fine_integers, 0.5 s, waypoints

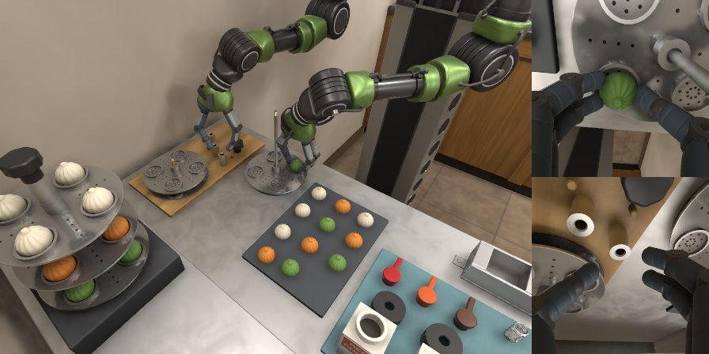R 573 -161 79, 21 28 -94, -67 74 7, 38, tips 0 -28 146, 12 27 146, -12 27 147. L 441 -8 39, 0 0 -100, 19 -98 0, 26, tips 0 21 145, 12 -21 146, -12 -22 146. Base. Camera 876 417 575, -44 -57 -70, -77 64 -3
57282,-16136,7939,-10070,26404,2684,3816,0,-2817,14561,1151,2711,14628,-1152,2707,14665,44138,-834,3892,31263,3070,-6,2561,0,2125,14487,1151,-2114,14593,-1151,-2178,14620,0,0,0

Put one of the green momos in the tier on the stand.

57276,-15968,4473,-10072,26401,2689,1133,0,-1325,14572,1151,1356,14642,-1152,1295,14683,44150,-881,5168,31265,3066,2,3392,0,2636,14517,1151,-2575,14613,-1152,-2656,14642,-1,-6,1
